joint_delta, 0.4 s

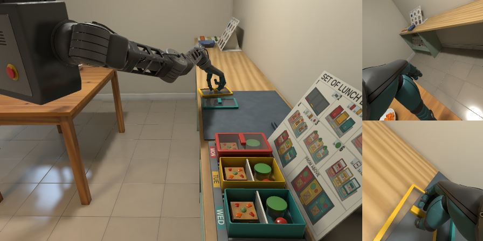R joints 64 16 -49 39 15 -75 71, 759 -326 33, 0 0 -100, 62 -79 0, 26, tips 15 27 124, 24 67 125, 7 68 125, -10 40 66. L joints 63 112 -54 141 82 -58 39, 380 382 238, 0 0 -100, -100 0 0, 96, tips 15 12 123, 21 -106 124, 4 -106 125, -13 -107 122. Torso joints 319. Base. Camera -469 -824 495, 77 45 -44, 49 -87 -3

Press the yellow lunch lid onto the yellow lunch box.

R500500500501500500500490t500505500i500496500m500494500r500500499 B500500500
